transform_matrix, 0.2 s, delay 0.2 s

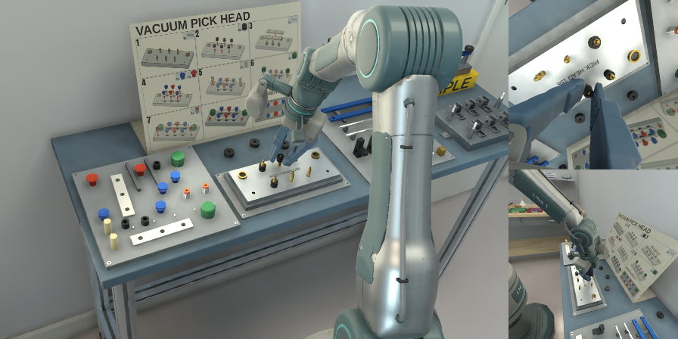R 559 -174 42, 16 13 -98, 73 65 20, 15. Camera -151 403 824, 60 -44 -67, -51 -86 11
matrix: -0.660 0.735 0.157 0.559 0.751 0.647 0.132 -0.174 -0.004 0.205 -0.979 0.042; gripper: 0.015

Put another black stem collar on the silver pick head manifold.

matrix: -0.660 0.734 0.156 0.559 0.751 0.647 0.132 -0.174 -0.004 0.204 -0.979 0.030; gripper: 0.011
